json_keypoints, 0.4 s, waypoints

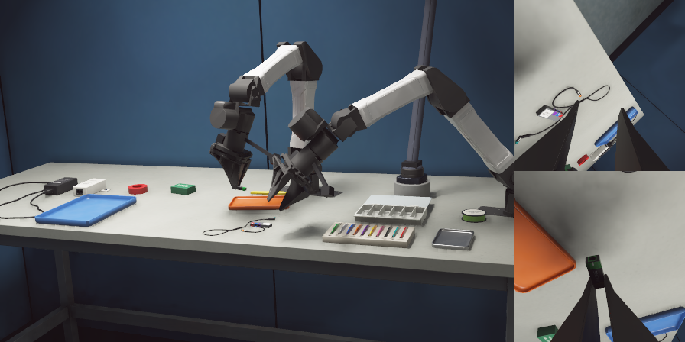R 344 -361 84, 15 -34 -93, 98 15 10, 11. L 467 -158 88, 39 -64 -66, 63 -34 70, 40. Camera 1815 688 527, -81 -54 -22, -54 84 -5
{"right": {"points": [326.3, -319.4, 194.9, 328.8, -363.1, 82.1, 359.1, -358.4, 85.2]}, "left": {"points": [420.5, -81.4, 167.8, 486.1, -168.5, 109.1, 447.7, -147.9, 67.0]}}

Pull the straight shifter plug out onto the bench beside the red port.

{"right": {"points": [252.8, -317.6, 167.2, 251.6, -352.7, 51.7, 277.2, -348.1, 53.0]}, "left": {"points": [420.6, -81.3, 167.8, 486.1, -168.4, 109.1, 447.7, -147.8, 67.0]}}
